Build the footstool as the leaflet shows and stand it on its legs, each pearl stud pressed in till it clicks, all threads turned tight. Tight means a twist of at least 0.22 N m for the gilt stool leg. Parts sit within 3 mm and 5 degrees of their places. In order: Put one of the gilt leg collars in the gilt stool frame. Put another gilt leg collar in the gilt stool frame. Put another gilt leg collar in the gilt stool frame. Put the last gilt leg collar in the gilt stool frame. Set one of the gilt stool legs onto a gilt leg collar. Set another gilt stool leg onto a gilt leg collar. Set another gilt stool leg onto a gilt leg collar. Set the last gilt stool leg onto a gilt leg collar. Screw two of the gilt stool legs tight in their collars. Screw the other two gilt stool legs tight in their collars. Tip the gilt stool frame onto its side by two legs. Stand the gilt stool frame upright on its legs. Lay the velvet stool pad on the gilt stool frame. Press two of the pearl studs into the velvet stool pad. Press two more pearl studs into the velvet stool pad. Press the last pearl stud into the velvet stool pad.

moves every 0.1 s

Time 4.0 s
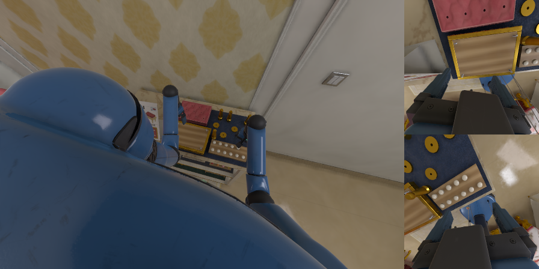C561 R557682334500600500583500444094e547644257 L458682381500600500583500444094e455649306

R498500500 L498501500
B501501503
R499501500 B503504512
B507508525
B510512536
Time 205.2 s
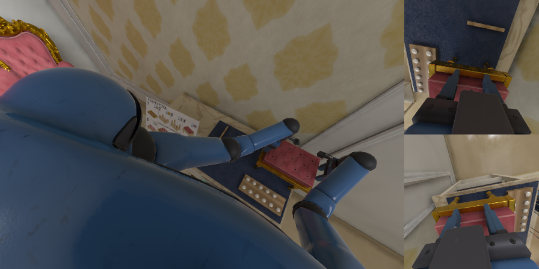C561 R657688295502600500444501417056e593638246 L597688335498600501556500583056e525624303

R494507504500500502500 L505505497
R494506504 L505503497
R494504504 L505502497
hold
R495501503 L505499497
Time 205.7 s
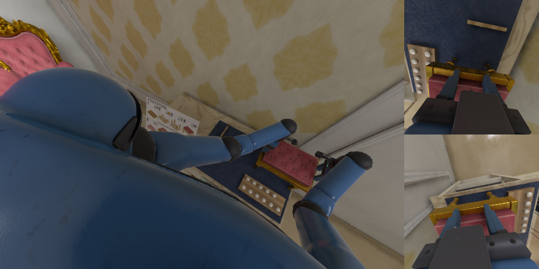C561 R657691295501600500444501417056e593638247 L597691336499600500556501583056e525623304

R498501501500500501500 L503498498500501499500
R500501499 L501498500
R502500498499500498500 L498499502502500501500
R504499497497500496500 L496500503503500503500
hold
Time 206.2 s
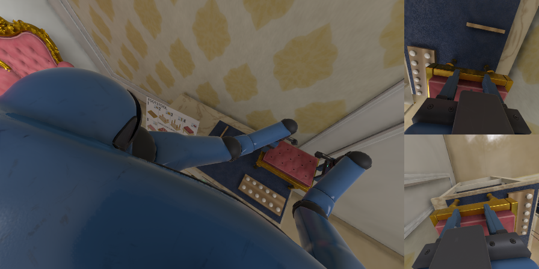C561 R658691295504600498444500417056e592638247 L596690337496600503556500583055e525623304

L499501500501500501500
hold
L500501500
hold
hold
L501501501
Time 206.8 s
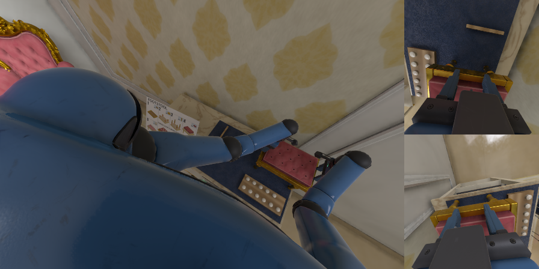C561 R658691295504600497444500417056e592638247 L596690337495600503556500583055e526623304

hold
hold
hold
R498488499 L494493500500504500500
R494475498500498500486 L486486500500510500500
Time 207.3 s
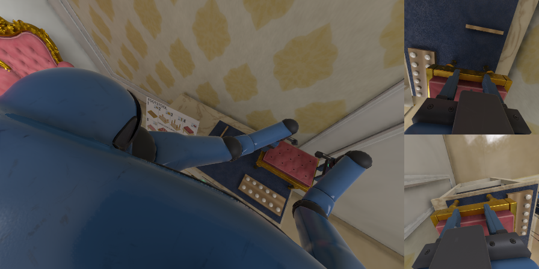C561 R658688294504600497444500417056e592638247 L595689337495600503558500581055e524624303

R481470496500487500500 L478492500499527499500
R467473494500475500500 L474501499499544499487
R457485492501465499500 L472507499499551500500
R452499490501458499500 L472509500500552500500
R450509490500455498500 L474510500499553500500
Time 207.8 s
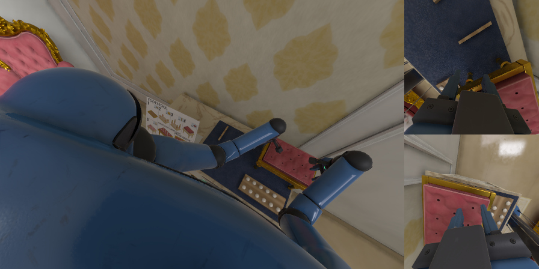C561 R640678291507600501491502400042e580646240 L582688337500600504598499518044e511637300

R449513492501454498500 L475510499499553501500
R448515493500453499500 L474510498499552501500
R447516494498453500500 L474510497499552501500
R447517497496454501500 L474509496500553501500
R447517499496454503500 L474509495500553501500
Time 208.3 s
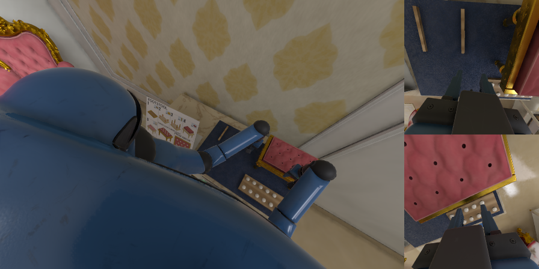C561 R612685288506600505572500430042e560653226 L568693336502600502568500427042e497645296

R447516502496454503500 L474510494499553501500
R448516504497454502500 L475510493500552501500
R448516507498454501500 L475510492500552501500
R448516509499454501500 L475510490500550501500
R450517512499454501500 L473511487500538501500
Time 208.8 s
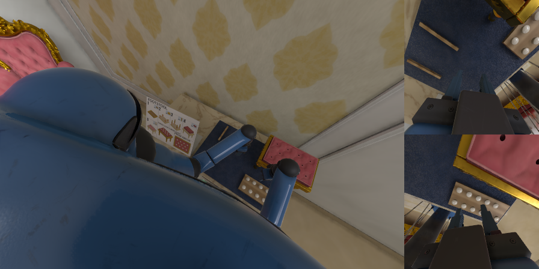C561 R583693290501600502599499511042e552654217 L554698331501600500476500403042e485650290

R451519513499454500500 L469513483500523501500
R454524513500455500500 L461516475500511501500
R458530511500456501500 L455520468
R466537509500461501500 L456529467
R475542507500468500500 L463536471
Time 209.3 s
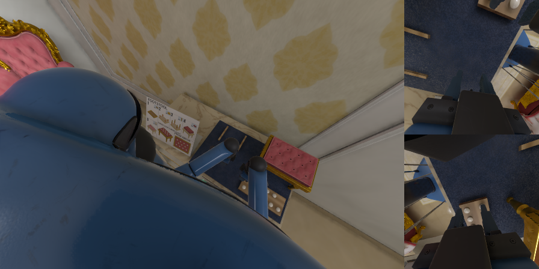C561 R561705296500600500564500577042e552654216 L535706319500600500455500410042e463654277

R486540505500481500500 L477537481
R495533503 L490534492
R499520502 L497521498
hold
L500501500
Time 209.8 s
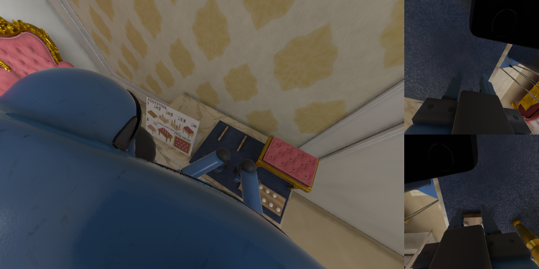C561 R555721297500600500544500590042e551654218 L525721312500600500456500410042e456654273

hold
hold
hold
B500497499
B500489494
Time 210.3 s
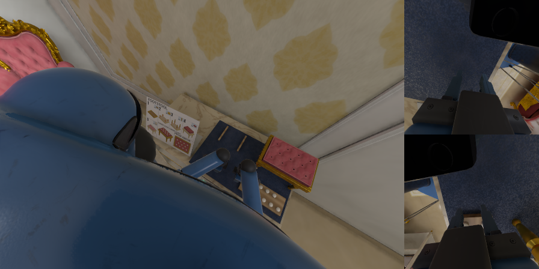C561 R555721297500600500544500590042e552654218 L526721312500600500456500410042e457654273

B500477488
L503501498 B499465483
B498457479
B497453476
L502500498501500500500 B498452476
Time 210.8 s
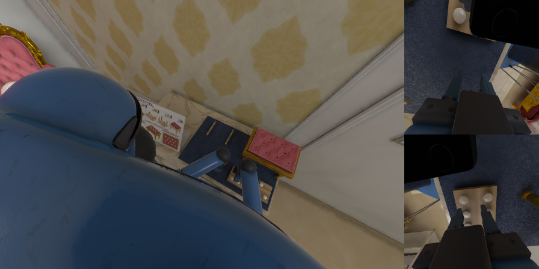C561 R555721297500600500544500590042e551654218 L525721312500600500456500410042e456654273

L499501500 B498455478
B499462481
B499472485
B499483491
hold
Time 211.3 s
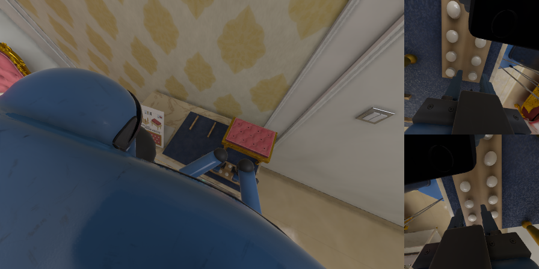C560 R547721298499600501544500590042e541653219 L517721313499600501456500410042e443653273

hold
hold
hold
R505503499
hold
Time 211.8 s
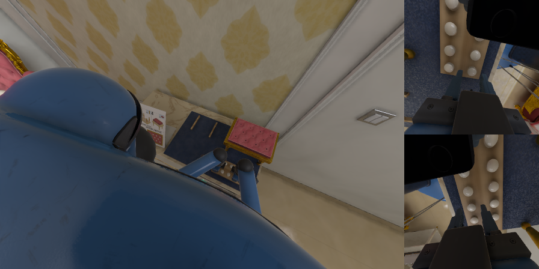C561 R549721298500600500544500590042e545653218 L520721312500600500456500410042e447653271

hold
hold
hold
hold
L500501500
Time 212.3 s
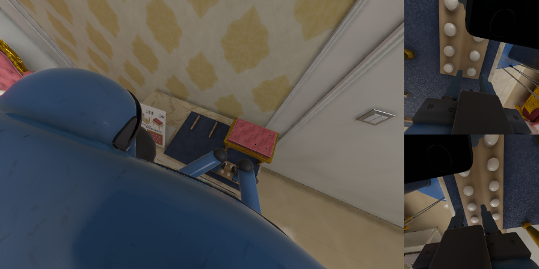C561 R550720298500600500544500590042e546653218 L520721312500600500456500410042e448653272

hold
hold
hold
hold
hold
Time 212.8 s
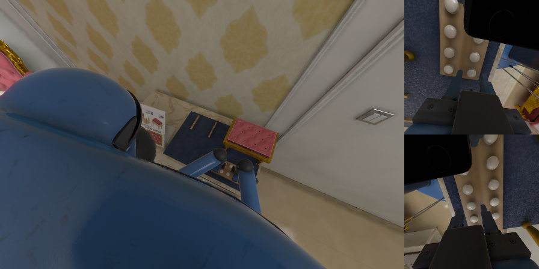C561 R549721298500600500544500590042e545653219 L520721312500600500456500410042e447653272

hold
hold
R499500499
hold
R498501499
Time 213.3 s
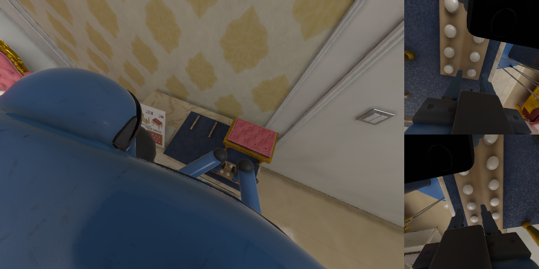C561 R549720298500600500544500590042e545653218 L520721312500600500456500410042e447653272

hold
hold
hold
R498509500 L497509501
R497516501 L496516501
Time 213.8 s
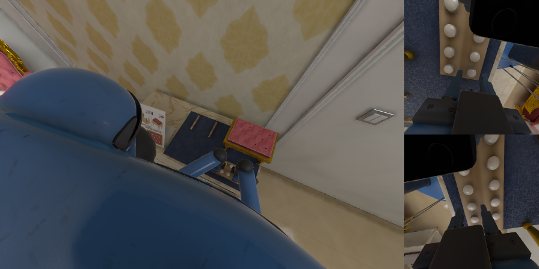C561 R549722298500600500544500590042e545653218 L519722312500600500456500410042e447653272

R497516501 L497516501
R498512500 L498513500
R498507499 L498507500
hold
hold
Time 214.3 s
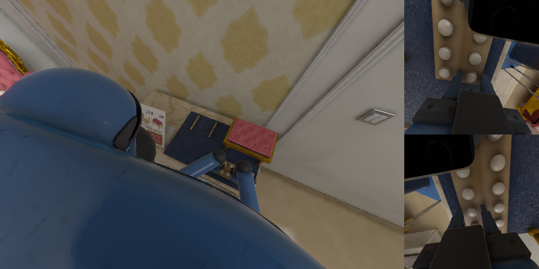C561 R549727298500600500544500590042e545653219 L519727312500600500456500410042e448653272

R498501500500500500460 L499501500500500500460
R498501500500500500460 L499501500500500500460
R499500500500500500460 L498501501500500500460
R499500500500500500464
L498501500500500500462
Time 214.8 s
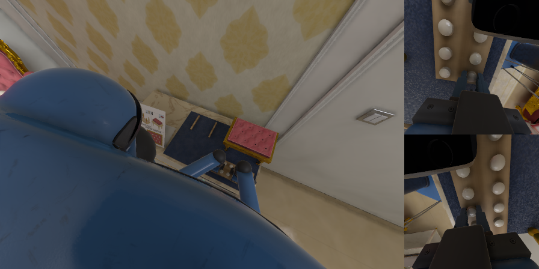C561 R549727298500600500544500590022e545653219 L519727313500600500456500410024e448653272

R498501500
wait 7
L498501500
R498501500
hold
hold
R498493500 L498493500
R498484501 L499484500
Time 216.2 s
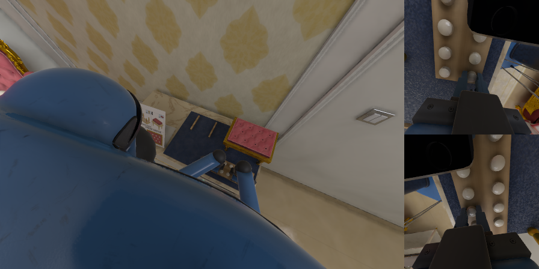C561 R548726298500600500544500590022e545653219 L519726312500600500456500410022e447653272

R499473502 L500473502
R501463505 L501464505
R506455512 L505455512
R511450520 L511450520
R516451528 L518451529501500498500
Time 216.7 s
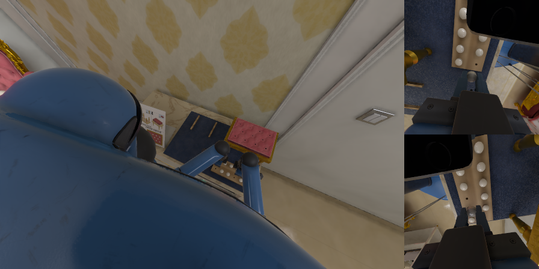C560 R552704303500600501544499590022e546653224 L522704318500600501456501410022e451653274

R521455535 L522455536502500497500
R523458540503500499500 L524458540503500495500
R524461542506500498500 L526461541505500494500
R526468544505500498500 L528469544505500495500
R528477546 L529478547503500496500
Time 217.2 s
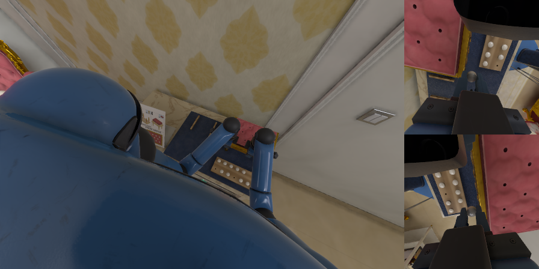C561 R565682324501600506544494590022e549648246 L537682339509599507456510411022e469652288

R530488548497500500500 L530488549500500500500
R531497550494500501500 L531497550497500505500
R530502550495500501500 L530502550495500507500
R528503547 L528503547495500506500
R523502538 L522502537498500503500
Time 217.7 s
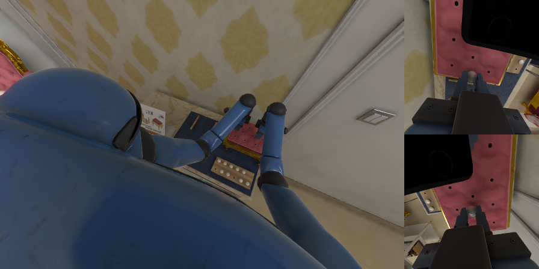C561 R582679351499600499544501590022e559631274 L553679365501600500455501410022e492638311

R517500528 L516500527500500501500
R510500517 L509500517
R504500509 L504500509
R500501504
L499501501
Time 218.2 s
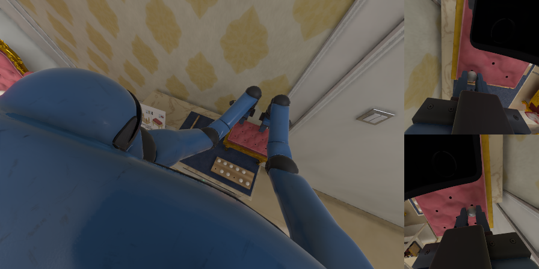C561 R588679361500600500544500590022e563620284 L560679376500600500455500410022e499631320

hold
hold
hold
hold
hold
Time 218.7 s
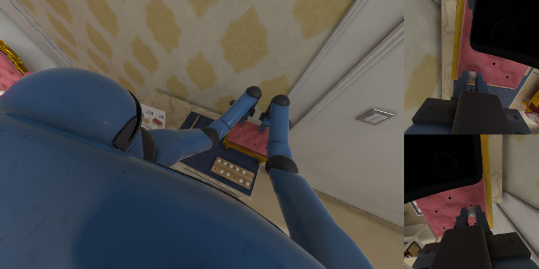C561 R588680361500600500544500590022e563620284 L560680376500600500455500410022e499631320

hold
hold
L498500499
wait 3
R498501499 L497501498
R498503499 L496503498
R498504499 L496505499
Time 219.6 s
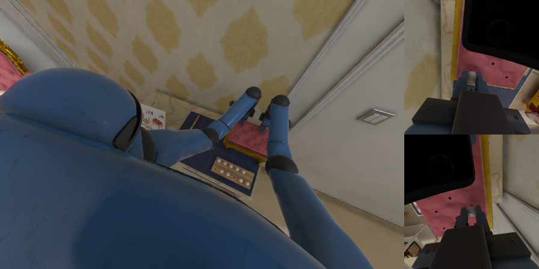C561 R588680361500600500544500590022e563620284 L559680375500600500455500410022e498631319

R499504499 L497505500
R499505499 L498505499
R498505500 L498505499
R498504500 L498505499
R498504499 L497505499
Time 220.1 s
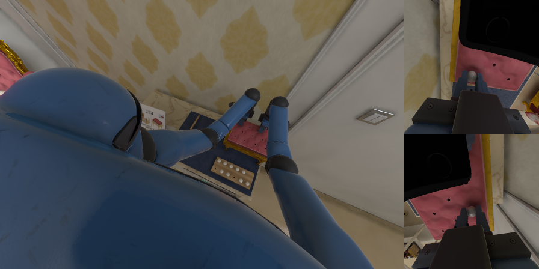C561 R588683361500600500544500590022e563620284 L559683375500600500455500410022e498631319

R498504499 L497504499
hold
L498501499
hold
hold
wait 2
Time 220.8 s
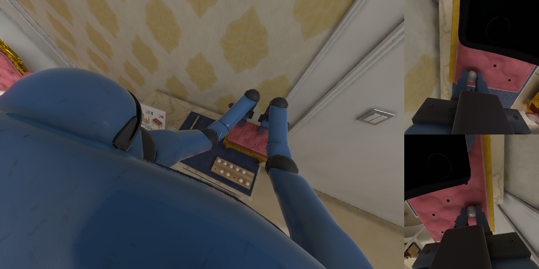C561 R588684361500600500544500590022e563620284 L559684375500600500455500410022e498632319

R499499498
hold
hold
hold
R498505499 L498505499
R498510499 L498510499
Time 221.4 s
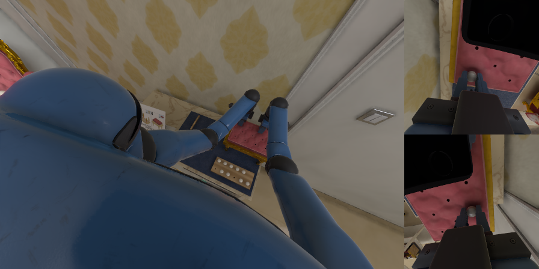C561 R588684361500600500544500590022e563621284 L559684375500600500455500410022e498632319

R498512499 L498513500
R498513499 L497514499
R498514499 L497515499
hold
L498514499
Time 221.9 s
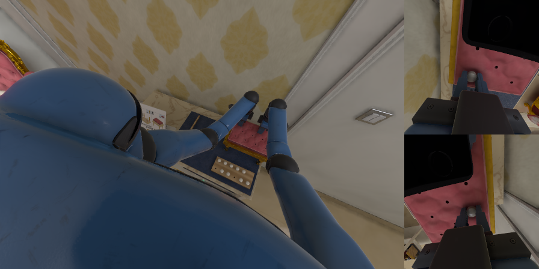C560 R589686362500600501544499590022e564620286 L560686377501600502456502410022e499631321

hold
R499512499499500500512 L498513499498500501512
R498506499 L497507499
R498501498499500501520 L497502499498500501520
R498498499 L497500499
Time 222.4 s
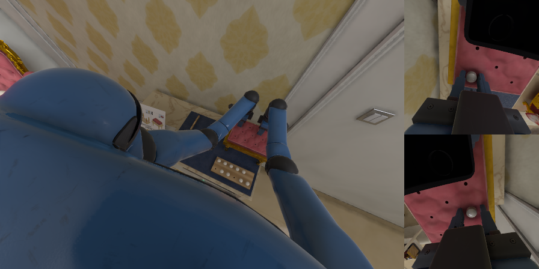C561 R588686360500600500544500590042e563621283 L559686375500600500456500410037e498632318

hold
hold
R497496497 L496496496
R496485494 L495485494
R493475488 L493476488
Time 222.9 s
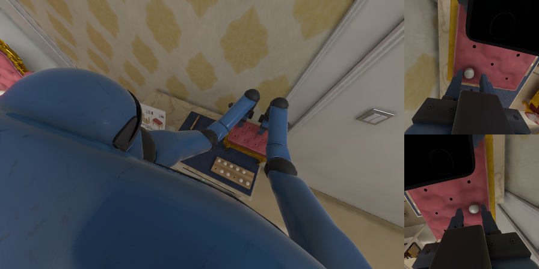C561 R588680359500600500544500590042e563622283 L558681373500600500456500410042e498632318

R486481474 L487481474
R480493458 L480492459
R475502447 L475502448501500498500
R471509441 L472509442504500495500
R470514439502500499500 L471514439503500495500
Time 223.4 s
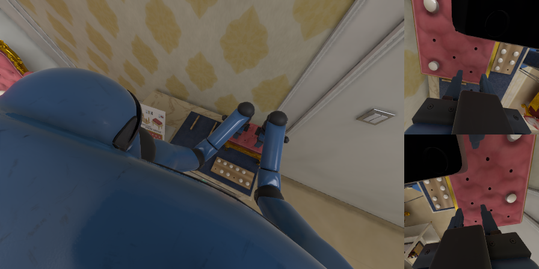C561 R576679334500600501544499590042e555641262 L547679348505600504456506411042e484646301

R471516440505500498500 L470516439
R472519441 L471519441499500500500
R472524442499500500500 L471524443498500502500
R474533447496500501500 L473534447497500504500
R477543453495500501500 L476544453496500504500
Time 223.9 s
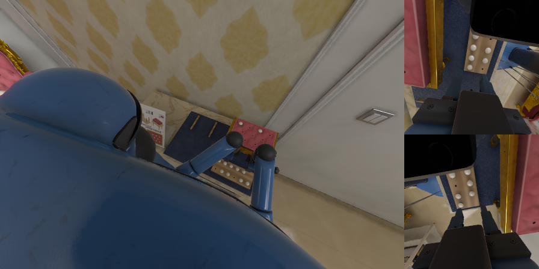C561 R563693303501600503544497590042e547653228 L533693317502600502456503410042e462653281

R482551463496500501500 L481551464497500503500
R487555475 L486556476
R492548486 L492549486
R496536494 L496535494
R498523499 L498523499
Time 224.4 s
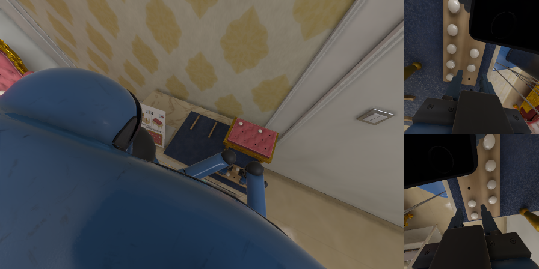C561 R558717293500600500544500590042e545653214 L529716308500600500456500410042e452653275

R498515499 L498516500
R498509499 L498509499
L498504499
hold
hold
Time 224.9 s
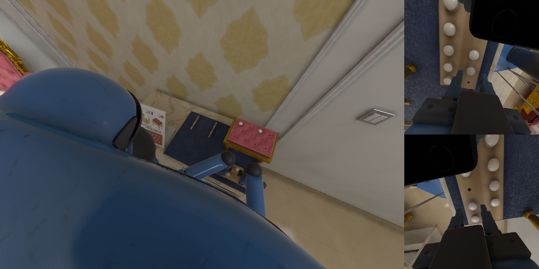C561 R558720293500600500544500590042e545653214 L529720307500600500456500410042e452653275

hold
hold
hold
R499501501 L498501501
hold
R498501501 L499501501
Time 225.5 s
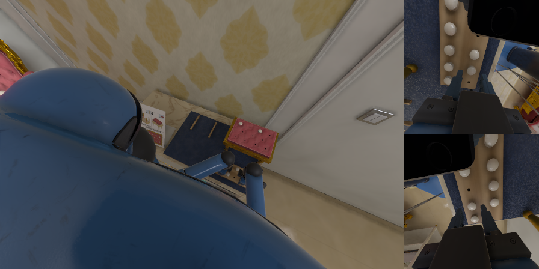C561 R558720293500600500544500590042e545653214 L529720308500600500456500410042e452653275

hold
hold
R499502500 L498502500
R499510500 L499510500
R499518500 L500518500
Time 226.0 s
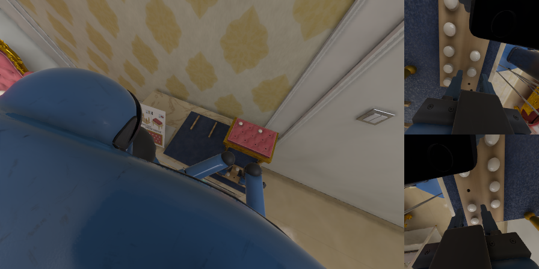C561 R558723293500600500544500590042e545653215 L529723308500600500456500410042e452653276

R499518500 L499518500
R499513501 L499514500
R499507501 L499508500
hold
hold
R498500499500500500460 L498501500500500500460
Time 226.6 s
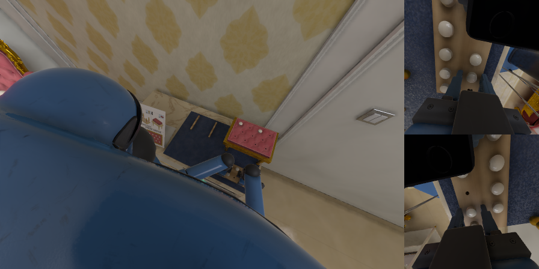C561 R559727293500600500544500590042e545653215 L529727308500600500456500410042e454653276

R498501499500500500460 L498501500500500500460
R498501500500500500460 L498501500500500500460
R498501500500500500462
hold
L498501500500500500468
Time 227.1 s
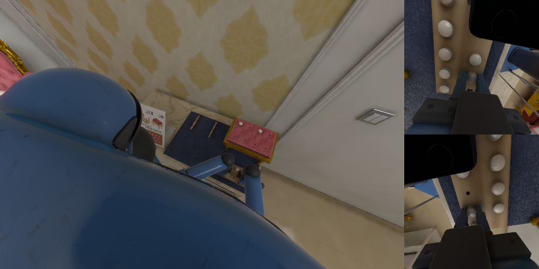C561 R558727293500600500544500590022e545653215 L529727308500600500456500410023e454653276

hold
L499500500
hold
hold
hold
R498493501 L498494500
